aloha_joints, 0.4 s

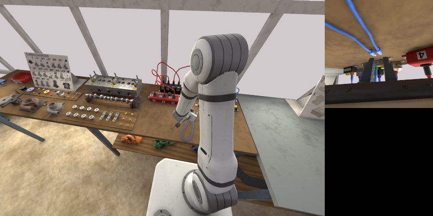R joints -23 28 141 -114 44 -14, 499 34 48, 62 -42 -66, 55 83 -1, 18. Torso joints 495. Base. Head 10 50. Camera -1 164 672, 63 11 -77, 17 -98 0
[-0.400, 0.484, 2.468, -1.987, 0.761, -0.246, 0.17, 0.495, 0.000, 0.000, 0.000, 0.175, 0.872]

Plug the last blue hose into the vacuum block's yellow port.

[-0.312, 0.566, 2.447, -2.232, 0.758, -0.138, 0.17, 0.495, 0.000, 0.000, 0.000, 0.173, 0.872]
